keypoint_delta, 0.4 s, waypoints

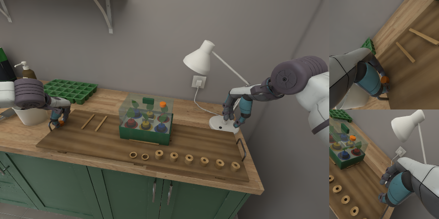R 284 344 467, 0 100 -1, -22 1 98, 25, tips 21 35 153, 34 81 155, 9 81 155. L -460 517 596, -26 97 3, -13 0 -99, 10, tips 21 -36 153, 23 -80 155, 9 -54 92. Base. Camera 1488, 4 56 82, 100 -8 0

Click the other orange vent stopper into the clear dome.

R500500500499500504501500496t500500500i500501500m500500500 L518468499502499510499499490t501494499i500505498m500500493 B500500500
